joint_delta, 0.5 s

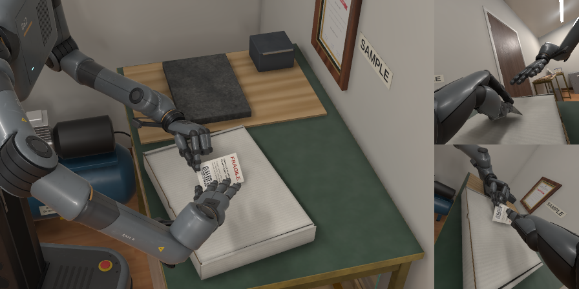R joints 56 71 -96 75 -9 48 61, 552 -260 944, 7 24 -97, 19 95 25, 27, tips 59 103 74, 33 140 101, 6 153 102, -22 144 97. L joints -4 11 -36 105 55 -14 -25, 503 -83 952, 35 -71 -61, -68 25 -69, 0, tips 16 -38 123, 24 -48 124, 6 -45 64, -14 -43 57. Torso joints 780. Camera 650 -1255 2077, -6 74 -67, 100 9 0

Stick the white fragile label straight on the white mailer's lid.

R500500500500500500500499t500500500i501503496m500500500r500500500 L556591446482606570467500t504495499i500506498m500500500r500500500
